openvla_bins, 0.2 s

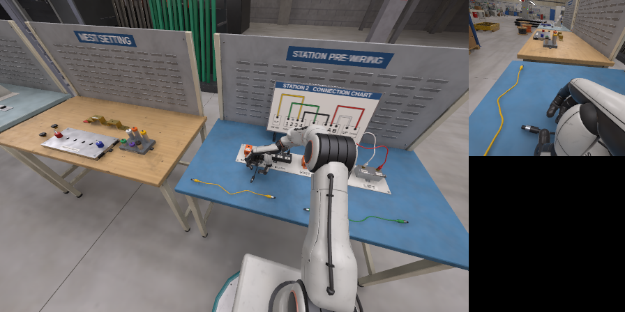R 117 88 941, -25 90 35, -85 -38 37, 15, tips 24 41 155, 24 92 156, 9 62 105, -14 57 94, -31 55 84. Base. Camera 779, 0 -69 -72

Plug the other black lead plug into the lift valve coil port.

126 133 128 128 124 124 28 128 128 128 128 128 128 128 128 128 128 128 128 128 128 128 128 128 128
